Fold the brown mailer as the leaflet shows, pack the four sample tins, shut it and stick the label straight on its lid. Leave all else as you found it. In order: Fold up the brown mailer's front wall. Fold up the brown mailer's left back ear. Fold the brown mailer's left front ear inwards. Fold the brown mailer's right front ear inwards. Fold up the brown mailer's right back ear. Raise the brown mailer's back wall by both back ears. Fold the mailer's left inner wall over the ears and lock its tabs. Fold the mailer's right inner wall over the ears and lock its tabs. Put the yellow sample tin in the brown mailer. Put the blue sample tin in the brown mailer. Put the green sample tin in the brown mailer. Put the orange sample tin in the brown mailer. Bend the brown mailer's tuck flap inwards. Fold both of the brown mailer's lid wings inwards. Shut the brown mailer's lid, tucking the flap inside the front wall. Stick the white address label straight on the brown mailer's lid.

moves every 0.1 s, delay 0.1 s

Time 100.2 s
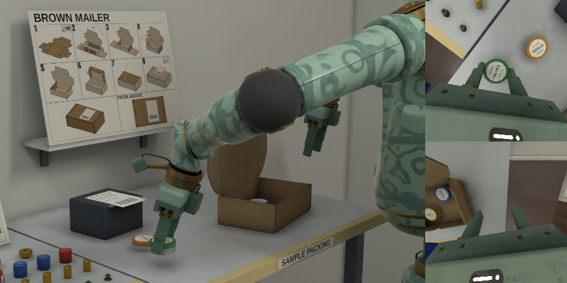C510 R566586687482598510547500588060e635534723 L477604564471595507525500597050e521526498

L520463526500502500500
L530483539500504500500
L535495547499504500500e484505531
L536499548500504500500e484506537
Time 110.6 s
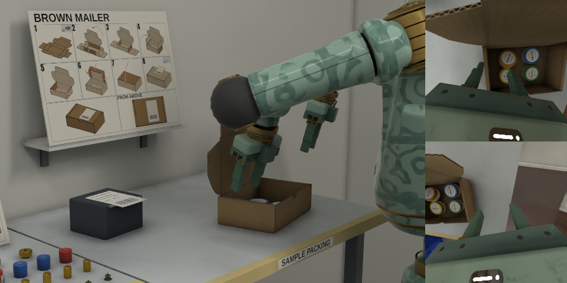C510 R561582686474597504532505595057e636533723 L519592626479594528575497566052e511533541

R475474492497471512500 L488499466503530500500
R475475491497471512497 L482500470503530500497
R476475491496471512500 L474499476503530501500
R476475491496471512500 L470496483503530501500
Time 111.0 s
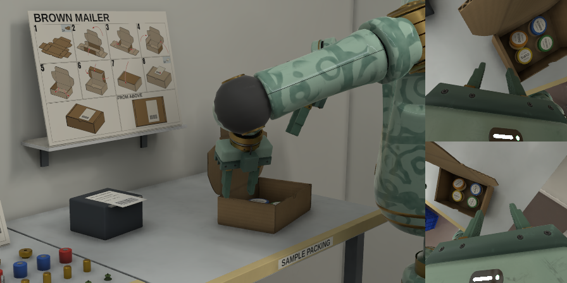C510 R550571683461591485488512599055e636531724 L514592611494592538596495527046e513530518

R477475492496471513500 L471484493504530500500
R477475492496471513497 L475472503504529500496
R478475492497471512500 L482460514503525501500
R478474491497471512500 L490453521502522501500
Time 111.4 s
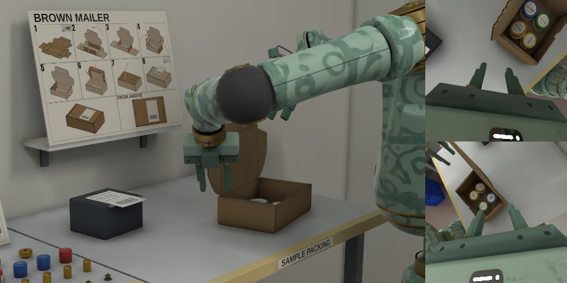C510 R540561679457581461446512583051e630533723 L502585607511590542599496484042e513525514

R479475491497471512500 L493450524502520501500
R481476492497473511500 L493452523502518500500
R488485495498483507500 L496470514501511500500
R496494498499494503500 L499489505500504500497
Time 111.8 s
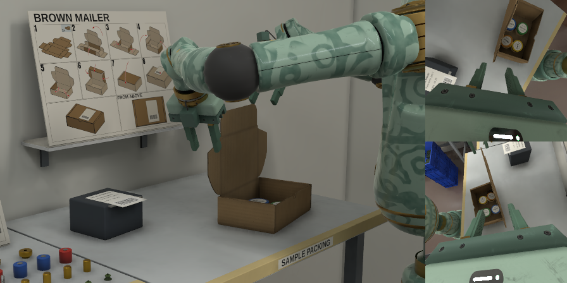C510 R531550675465572440415504553051e617535720 L498565616522589540589498455042e508517526

R501499499500499501500 L501499500500500500497
L501500499
hold
hold
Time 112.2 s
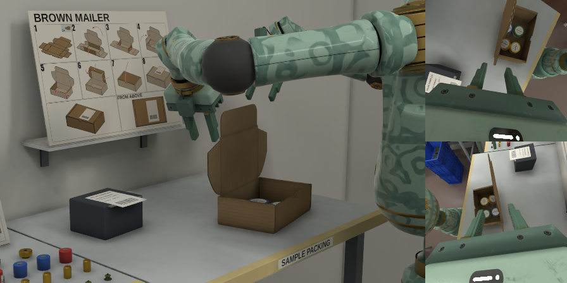C510 R530549675467571437412502548051e615535720 L497562618524589539588498452039e508516527

hold
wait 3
L500500499
hold
hold
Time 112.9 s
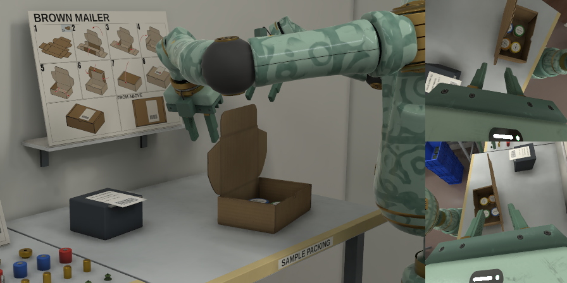C510 R530549675467571438412502548051e615535720 L497563618524589539588498452039e508516527

hold
L520503494499500503488
L540507489497500506478
L547514495494499510500
L545520505492499514492
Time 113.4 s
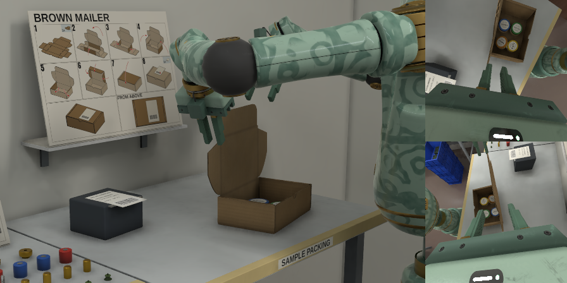C510 R530549675467571438412502548051e615535720 L505564615520591538588501452017e509516523

L541525514491499515500
L536527519491499515500
L529531524492499514500
L522535528493499513492
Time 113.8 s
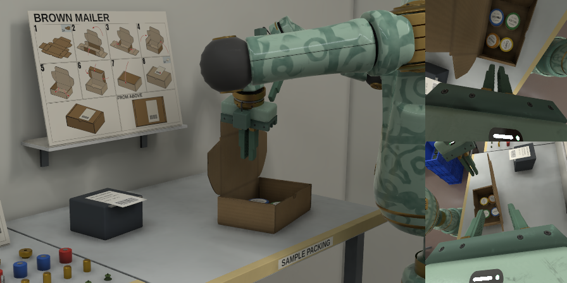C510 R530549675467571438412502548051e615535720 L522575620499597526587513453008e507516535

L516539528494499511500
L512541524496499509500
L507540514498500505500
L503535505499500502500
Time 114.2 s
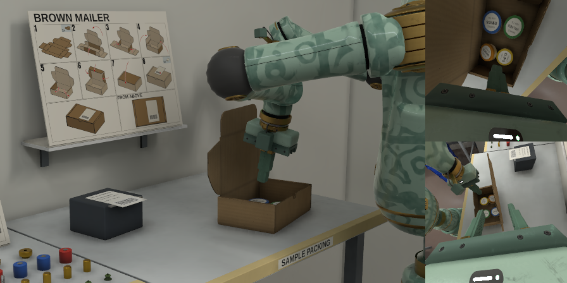C510 R530549675467571438412502548051e615535720 L530591632483597517585523453000e510523557

L500522500
hold
hold
hold
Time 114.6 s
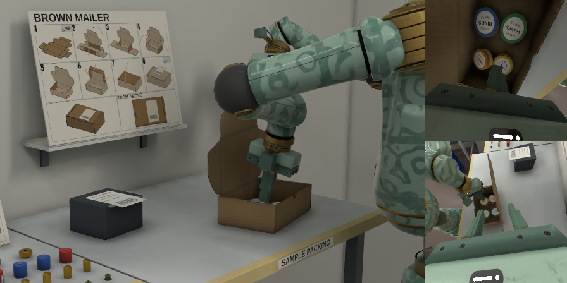C510 R530549675467571438412502548051e615535720 L530601633481597516585524453000e513529560

L499506499498500498500
L499511500495500495500
L498513501495499495500
L496511502497499497500
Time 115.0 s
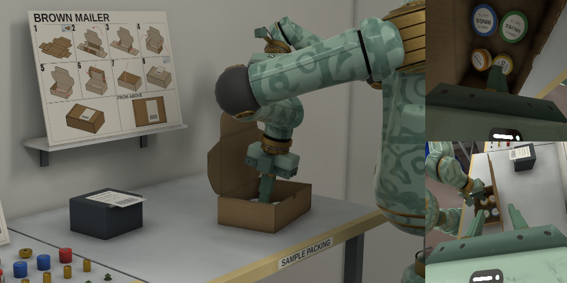C510 R530549675467571438412502548051e615535720 L530603633484598513585520452000e514530561

L496507502
L496502502
L496500502500500500500
L496499502
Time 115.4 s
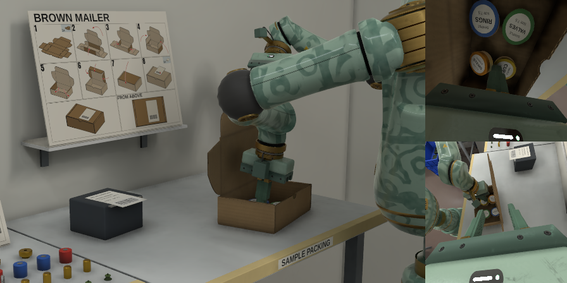C510 R530549675467571438412502548051e615535720 L528607634487599510586516452000e515532562

L496499502
L497499502
L498500501
L500496500
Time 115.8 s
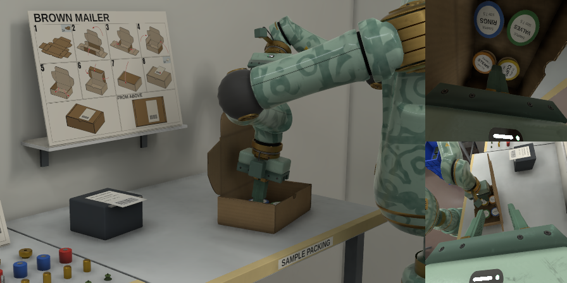C510 R530549675467571438412502548051e615535720 L527607635487599510586516452000e515532563

L506478497
L510459493500500499510
L505451487502501497508
L497450482503501495509
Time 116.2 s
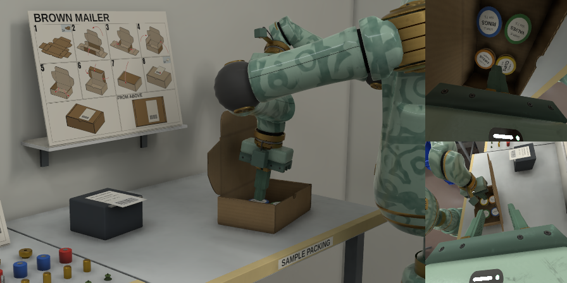C510 R530549675467571438412502548051e615535720 L529598634487599510586516452006e513527562

R500499499 L489454475505501493500
L484459470507501490519
L477463471510502488500
L470466476511502486508
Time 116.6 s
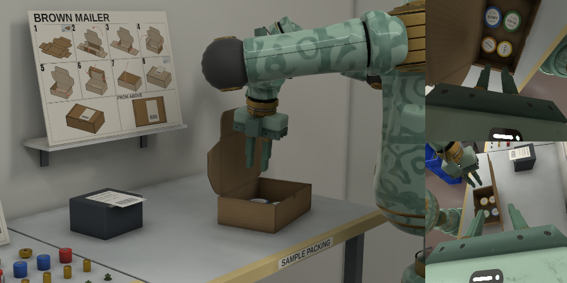C510 R530549675467571438412502548051e615535720 L525579624497598518587511452025e507516545

L463470481512502485500
L457474488512502485507
L453481499509502489500
L455488508506501493500
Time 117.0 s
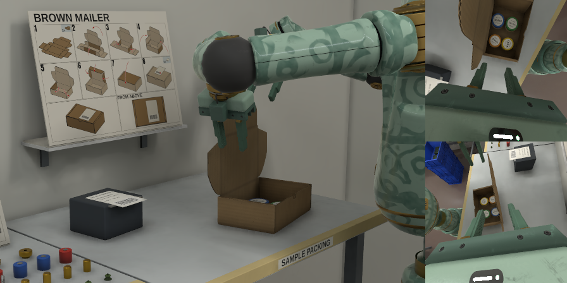C510 R530549675467571438412502548051e615535720 L510566616518592534586502450040e508516525

L472494508
L490498504501500499500
hold
L501500499
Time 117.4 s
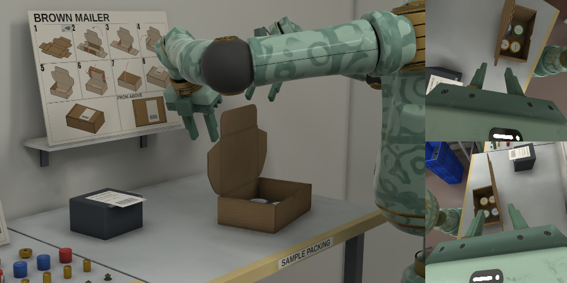C510 R530549675467571438412502548051e615535720 L497562619525589539586499449040e508516529

R499502498500500500489 L501503500500500500493
R494512490 L505516506
R490522481499500499493e489518489 L509528512499500500490
R490522480 L509529512
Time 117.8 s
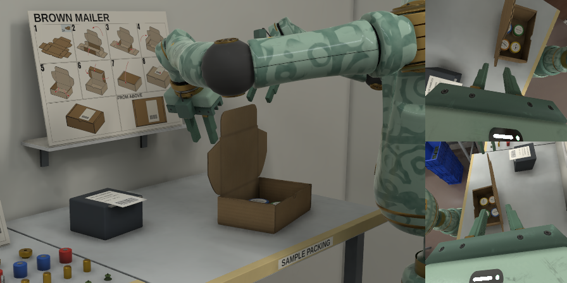C510 R529551673467571438412502548040e614536719 L498565619525589539586499449033e508518529

R492517485499501499500 L507523509
R496509491 L505511505
L502503501
hold
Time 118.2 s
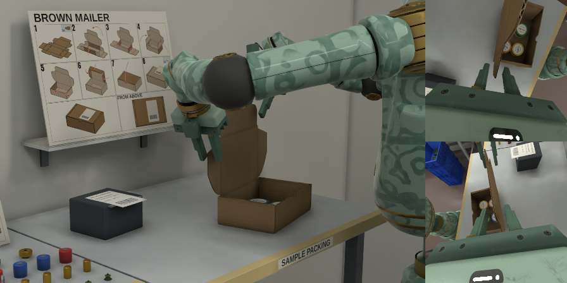C510 R525558667468570437413504549036e611542715 L501575624525589538586498449030e508523533

R501499500501500500464 L500500500500500500470
hold
hold
L501499499
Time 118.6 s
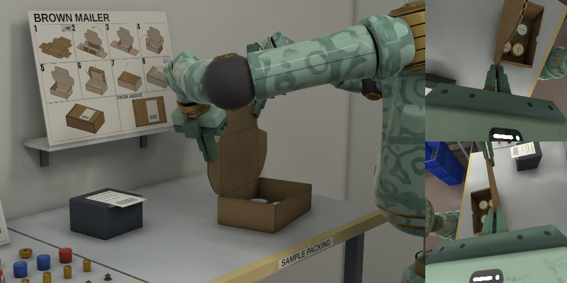C510 R526558667468571437413503549002e611542715 L501575624525589538586498449002e508523533

hold
hold
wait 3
L500498500
hold
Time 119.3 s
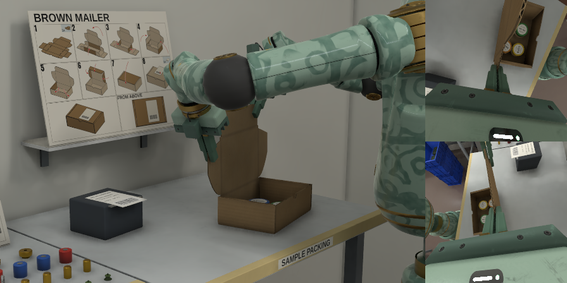C510 R526558667467571437413503549002e611542715 L501575624525589538586498449002e509523533

hold
hold
R503501498506499511504 L500499499500500500504
R506502497512499522500
R508503496515499527500
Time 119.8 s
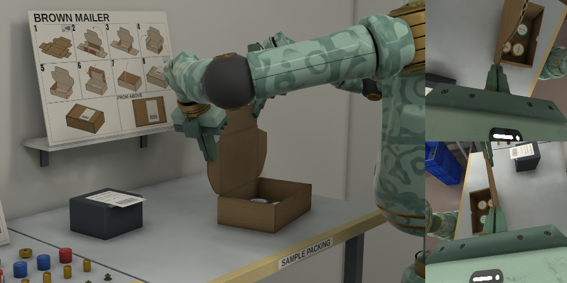C510 R526558666463571439413497549002e613543715 L501575624525589538586498448002e508523533

R508503496516499527500 L501499500
R507504496516499527500e534524488
R506505496515499526500e535526483
R505506497515500526500e536526479
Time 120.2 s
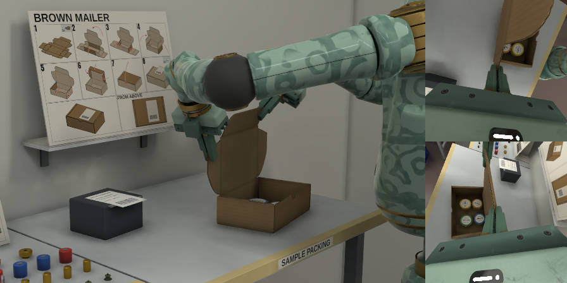C510 R529559665436562455423453543003e627551713 L501575624524589538586499448002e509523533

R505506497516500527500e536526475
R504507497516500527500e536525472
R504507497515500527500e535521471
R503507498515500526500e532516473
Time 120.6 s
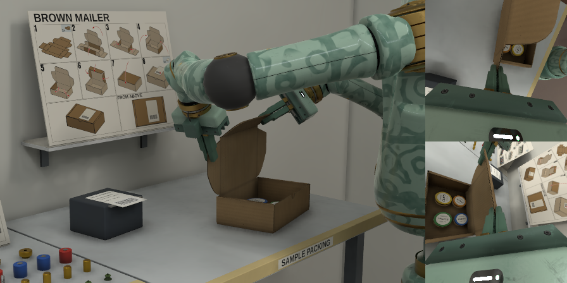C510 R531561664415541466449419528003e642562703 L501575624524589538586499449002e509523533

R503507498516500526500
R502508499516500527500
R501508499516500527500
R500508500516500527500
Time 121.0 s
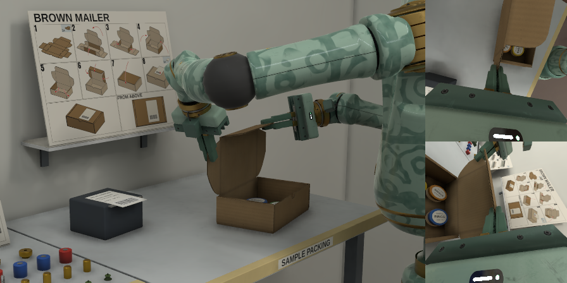C510 R532564663405512472485401508003e654566694 L501575623524590537586499449002e508523533

R500507500514501523500
R500501500503501504500
R500496499492500484500
R500493499486500476500
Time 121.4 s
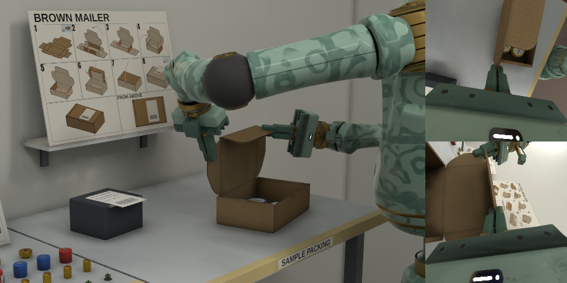C510 R532566663404491472512401493003e654565695 L501575624524590537586499449002e508523533

R500492499485500475510
R499493500485500474508e485503503
R498493501485500474513e476498511
R498493501485500474500e470491521
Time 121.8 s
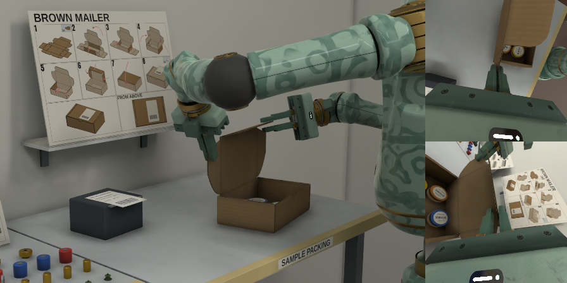C510 R531564663407521471474405514011e652567695 L501574624524589538586499449002e509523533

R501491503486500475509e471482529
R518484511490500480500e494469534
R533479520493499485500e518456537
R527490525490498482500
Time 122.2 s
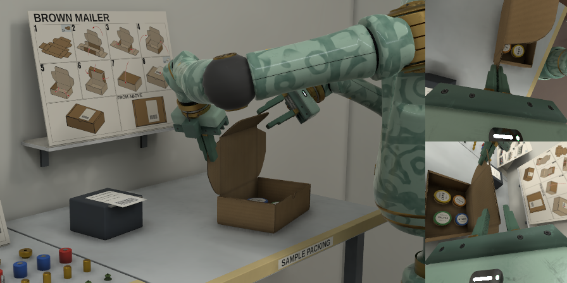C510 R533559666418546465444424532031e643559706 L501575624525589538586498448002e509523533

R511505528487499476500
R499512530485499473500
R496513530485499473503
R497513529485498473500
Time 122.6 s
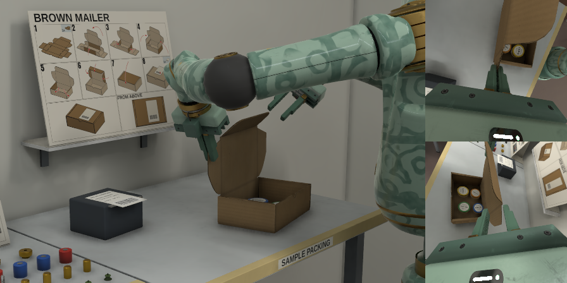C510 R540559677437562454423452542031e643542718 L501575624525589538586498449002e509523533

R498514525487499473500
R494518514495500474500
R491525500504500476496
R489528487513500481500
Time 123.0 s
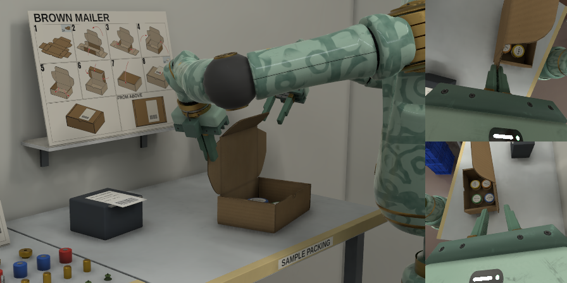C510 R538566687464573442411493546034e629538721 L501574624525589538586498449002e509523533

R489525480518500487494
R493515486513500493494
R498505495505501498494
R501500499501501500494
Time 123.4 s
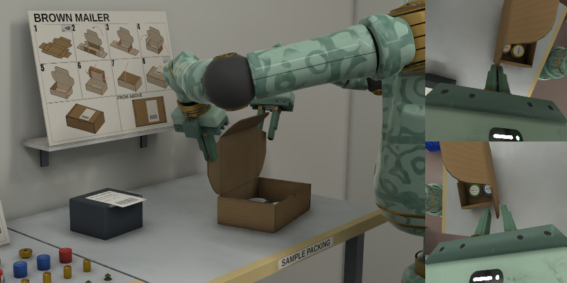C510 R534576681481589458411503545024e614538718 L501575624525589538586498449002e509523533

R501499500500500501494
R500499500500500501494
R500499500500500500495
R501499499500500500496
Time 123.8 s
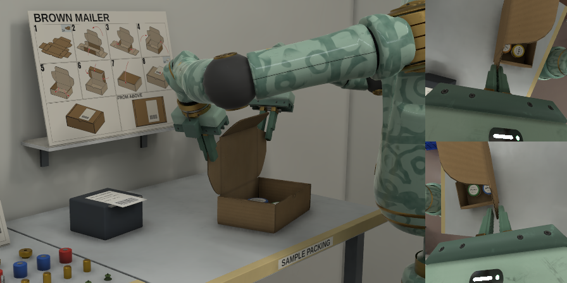C510 R534576681481589459411502546012e614538718 L501575624525589538586498449002e509523533

R501500499500500500497
R501500500500500500497
R500500500
hold
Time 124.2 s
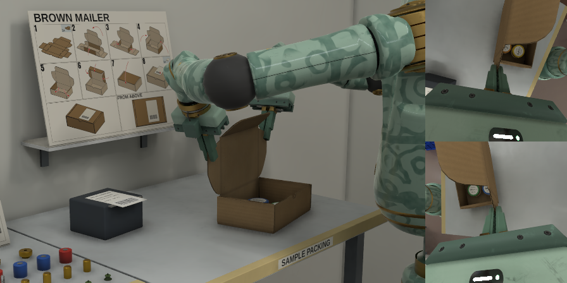C510 R534576681481589459411502546002e614538718 L501575624525589538586498449002e509523533

hold
R500500500500500500497
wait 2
R499500500500500500504 L499500500 B499500500
R496500501 L496500500 B496500499
R492500501500499501500 L492499500 B493500498
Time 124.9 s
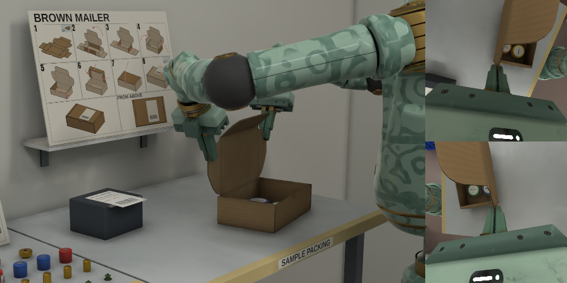C510 R534576681482589458411503546002e614538718 L501575624525589538586498449002e509523533

R489500501 L490499500 B490499497
R488500502 L489499500500499500500 B489499497
R490500502 L491500501 B490499497
R493500502 L493500501 B492500497
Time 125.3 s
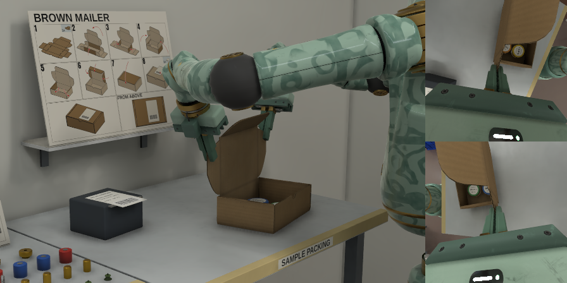C510 R534576681481589458411503545002e614539715 L501574623525589538586498448002e512523534

R496500501
R499500500500499500500
hold
hold
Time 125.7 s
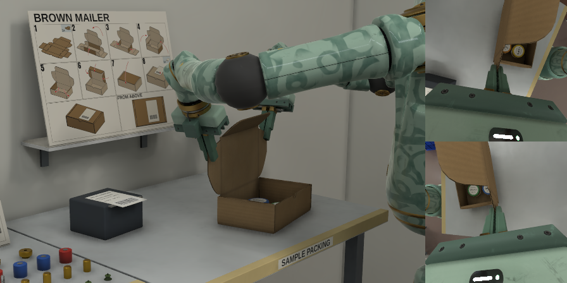C510 R534576681481589458411503546002e615538714 L501575624525589538586498448002e513523535

hold
R504499498500512500500 L505499499500489500500
R508499496501523500500 L508499498499477500500
R509499494501528500500 L511499497499472500500
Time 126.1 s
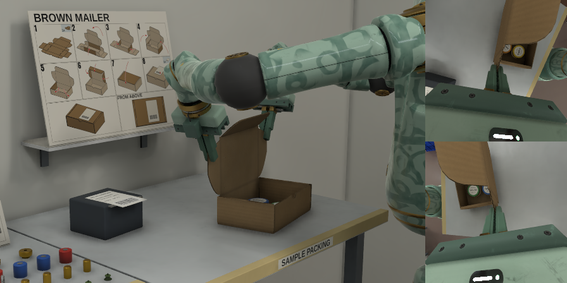C510 R534576681479589460414503551002e616538714 L501575623522589539589498454002e513523533

R508499493500528500500 L510499498499472500500
R506499492500528500500 L509499499499472500500
R505500492500528500500 L509499500499472500500
R504500492500528500500 L510499501499472499500
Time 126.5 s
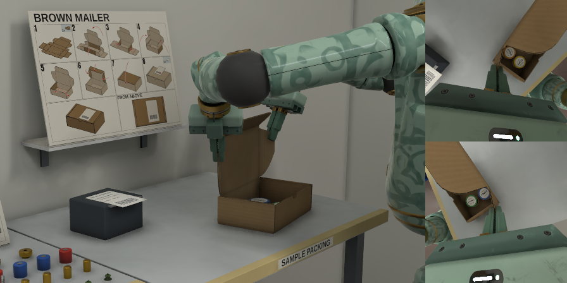C510 R538576678464589473442502582002e625538717 L505574623504589544600499494002e514521526

R504500491500528499500 L509499501499473499500
R503500491500528499500 L509500502499473500500
R501500491501528499500e487507493 L508500504500472500500
R500500491501528500500 L508499505500472500500
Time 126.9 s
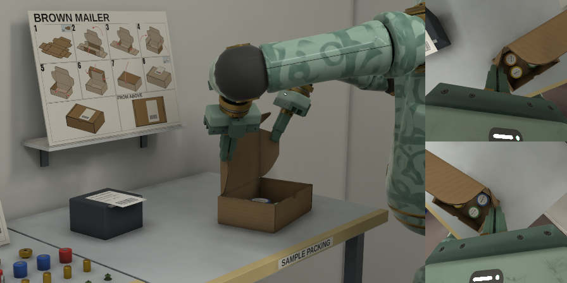C510 R539576675457590490481502598002e624539716 L509574623486590542594499534002e513519528

R499500491500528500500 L507499505499473500500
R498500491500528500500 L507500506499473499500
R497500491500528499500 L507500506500472499500
R497500491500528500500 L506500507500472500500
